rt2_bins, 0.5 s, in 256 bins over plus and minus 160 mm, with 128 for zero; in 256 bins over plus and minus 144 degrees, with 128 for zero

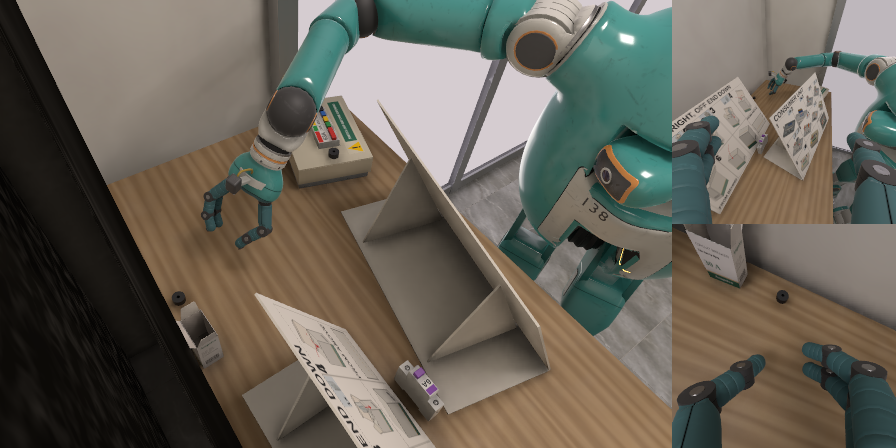R 478 -539 81, 52 -18 -83, 3 -97 23, 38, tips 0 -28 145, 12 27 146, -12 27 146. L 452 117 413, -9 -91 -40, -100 10 0, 126, tips 0 75 145, 12 -74 147, -12 -74 147. Base. Camera 818 -150 739, -55 -30 -78, -55 83 7

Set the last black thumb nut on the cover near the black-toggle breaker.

0 200 119 119 125 111 137 180 128 128 128 128 128 128 128 128 128 128 128 128 128 128 128 0 128 128 128 128 128 128 128 128 128 128 128 128
